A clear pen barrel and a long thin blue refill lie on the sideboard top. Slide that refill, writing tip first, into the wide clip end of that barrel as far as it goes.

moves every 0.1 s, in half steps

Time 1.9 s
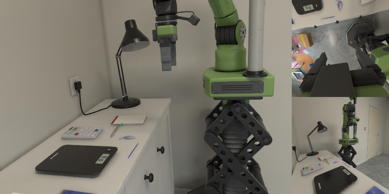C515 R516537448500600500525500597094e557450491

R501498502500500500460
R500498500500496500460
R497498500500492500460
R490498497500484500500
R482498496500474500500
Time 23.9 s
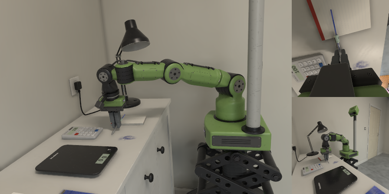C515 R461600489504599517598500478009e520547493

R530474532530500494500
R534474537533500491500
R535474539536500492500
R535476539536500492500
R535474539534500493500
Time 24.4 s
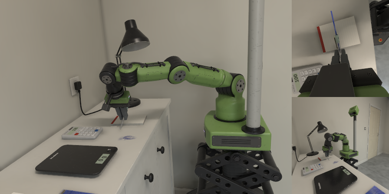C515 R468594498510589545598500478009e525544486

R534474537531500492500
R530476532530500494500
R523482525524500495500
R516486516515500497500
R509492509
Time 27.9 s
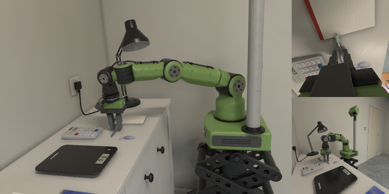C515 R460603488502599510598500478022e519546495

R504482502498498501540
R508466504498498501540
R513454505500500500540
R521444505500500500540
R523446505499500498540e514470500
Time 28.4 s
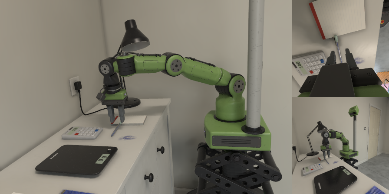C515 R462593489502600509598500479040e522540496

R522458507499500498540e512478499
R513474505500500500533
R510486503
hold
hold
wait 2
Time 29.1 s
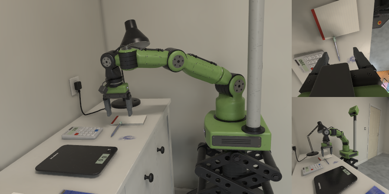C515 R465588490502600509598500479080e524536496

hold
hold
hold
hold
hold
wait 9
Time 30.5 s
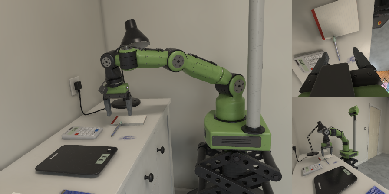C515 R465588490502600509598500479080e524536496

done
